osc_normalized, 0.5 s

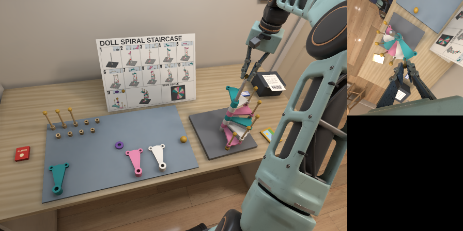R 470 -437 261, 0 0 -100, 81 58 0, 13. Base. Camera 62 152 770, 52 -37 -77, -47 -88 10

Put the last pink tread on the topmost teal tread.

[0.000, 0.000, 0.000, 0.000, 0.000, 0.000, 0.60, 0.000, 0.000, 0.000]
